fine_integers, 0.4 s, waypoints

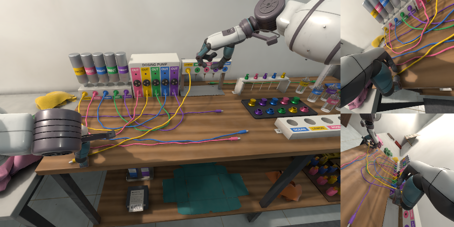R 862 -208 1002, 26 21 -94, 6 97 23, 5, tips 24 40 133, 27 76 135, 9 54 93. L 610 259 800, -4 15 -99, -92 -39 -2, 3, tips 24 -41 133, 27 -76 134, 9 -54 93. Base. Head -5 38. Camera 262 -7 1247, 78 -6 -62, -8 -100 0
86158,-20791,100197,1278,28673,3221,488,2406,4002,13327,2670,7642,13527,885,5417,9278,61028,25949,79972,-25379,16692,1785,314,2423,-4144,13302,2672,-7570,13434,867,-5425,9265,0,0,0,-805,6661

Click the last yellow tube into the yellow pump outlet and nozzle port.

86176,-20776,100193,1277,28675,3218,472,2392,4076,13345,2671,7649,13523,886,5431,9284,60935,25949,79779,-25386,16714,1838,0,2424,-4720,13303,2693,-6870,13552,862,-5499,9288,-13,11,3,-791,6661
